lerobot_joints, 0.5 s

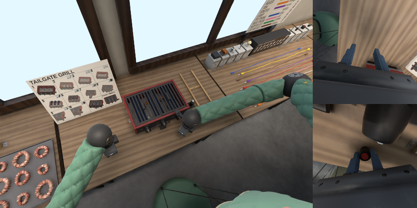R joints 56 44 -97 122 52 -78 -126, 500 -115 26, 0 -1 -100, 49 -87 0, 29. L joints 15 50 -31 128 52 -105 -38, 544 293 151, 0 0 -100, 100 5 0, 48. Torso joints 909. Base. Camera 330 186 905, 41 -23 -88, -41 -91 4
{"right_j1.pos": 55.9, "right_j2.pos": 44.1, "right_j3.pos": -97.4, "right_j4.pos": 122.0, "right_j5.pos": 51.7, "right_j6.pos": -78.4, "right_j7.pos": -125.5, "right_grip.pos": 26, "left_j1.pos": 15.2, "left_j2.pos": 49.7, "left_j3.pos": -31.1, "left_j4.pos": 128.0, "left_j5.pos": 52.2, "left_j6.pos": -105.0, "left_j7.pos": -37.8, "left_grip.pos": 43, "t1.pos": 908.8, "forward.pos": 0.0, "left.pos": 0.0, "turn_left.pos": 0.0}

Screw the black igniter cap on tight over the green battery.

{"right_j1.pos": 60.8, "right_j2.pos": 47.3, "right_j3.pos": -94.8, "right_j4.pos": 126.1, "right_j5.pos": 57.9, "right_j6.pos": -81.5, "right_j7.pos": -128.8, "right_grip.pos": 0, "left_j1.pos": 15.2, "left_j2.pos": 49.7, "left_j3.pos": -31.1, "left_j4.pos": 128.0, "left_j5.pos": 52.2, "left_j6.pos": -105.0, "left_j7.pos": -37.8, "left_grip.pos": 43, "t1.pos": 908.8, "forward.pos": -0.1, "left.pos": 0.0, "turn_left.pos": 0.0}
